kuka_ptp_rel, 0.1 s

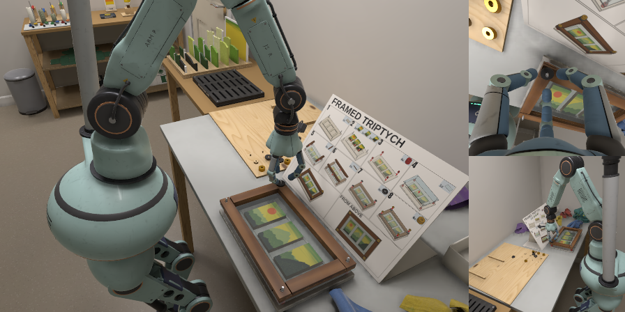R joints 22 21 124 6 27 68, 351 -147 890, 0 0 -100, -9 -100 0, 37, tips 0 -26 147, 23 13 147, -23 13 146. Torso joints 275. Base. Camera -69 -740 1478, 34 73 -59, 91 -42 -1

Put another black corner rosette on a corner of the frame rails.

PTP_REL {A1 -1.27, A2 -1.19, A3 1.33, A4 -0.35, A5 -0.27, A6 0.58}
GRIP(37.8)
SET_thumb({thumb_x 0.0, thumb_y -0.9, thumb_z 0.0})
SET_index({index_x 1.0, index_y -0.2, index_z 0.0})
